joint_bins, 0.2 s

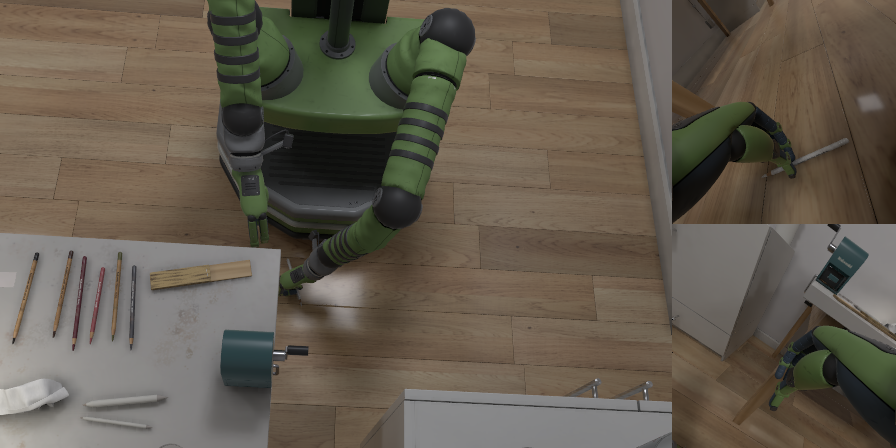R joints -78 20 -69 141 7 -12 -5, 514 -151 618, 17 4 -98, 98 11 17, 26, tips 15 20 147, 23 61 143, 6 61 143. L joints -9 104 -2 86 -23 -24 -38, 434 -64 14, -4 8 -100, -39 92 9, 3, tips 15 -31 146, 23 -49 143, 7 -50 144. Torso joints 77. Camera 1112 -75 2015, -40 5 -91, -3 100 7

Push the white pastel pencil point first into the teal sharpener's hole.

163 146 154 133 96 102 160 56 128 128 128 128 128 128 128 128 128 124 129 125 129 156 115 135 2 128 128 128 129 127 128 128 128 128 128
